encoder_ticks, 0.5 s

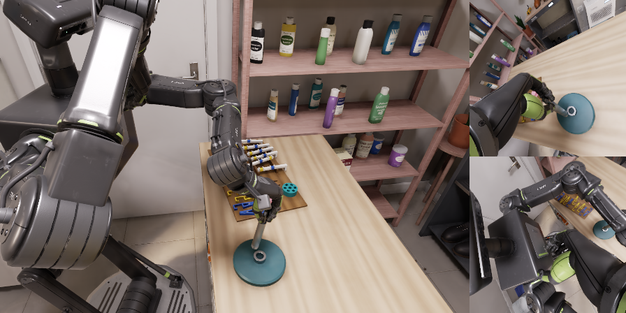R joints 115 38 -56 107 -25 99 -111, 171 -93 528, -82 1 -57, 42 68 -60, 49, tips 15 15 124, 21 79 125, 4 79 125, -12 80 122, -27 82 110. L joints 93 -7 -93 74 61 -107 118, 506 -73 197, 0 0 -100, -76 -65 0, 4, tips 15 -36 124, 23 -54 124, 6 -57 126, -10 -42 59, -22 -40 54. Torso joints 462. Base. Camera 488 -596 759, -9 80 -59, 99 13 2
3353,2478,1413,3263,1765,3174,785,49,15,15,124,21,79,125,4,79,125,-12,80,122,-27,82,110,3102,1965,992,2895,2743,831,3393,4,15,-36,124,23,-54,124,6,-57,126,-10,-42,59,-22,-40,54,462,0,0,2048

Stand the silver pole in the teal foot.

3352,2479,1413,3264,1765,3174,785,50,15,15,124,21,80,125,4,79,125,-12,79,122,-27,82,110,3095,1960,992,2889,2741,830,3403,0,14,-40,123,24,-54,125,6,-53,123,-11,-42,59,-21,-40,54,462,0,0,2048
